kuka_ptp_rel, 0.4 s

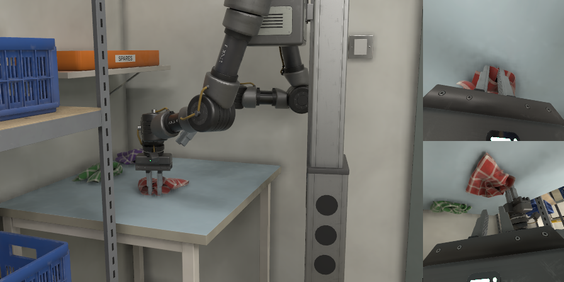R joints -19 7 -9 120 -39 -53 11, 365 -103 932, 53 45 -72, -66 75 -2, 24. L joints 15 -3 -31 68 -36 -80 -17, 421 34 793, 1 -3 -100, 99 12 0, 19. Torso joints 945. Base. Camera -79 1489 1236, 21 -96 -18, -98 -21 -1

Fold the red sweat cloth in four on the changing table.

L: PTP_REL {A1 -0.01, A2 0.04, A3 -0.13, A4 0.05, A5 0.05, A6 0.01, A7 0.03}
L: GRIP(14.8)
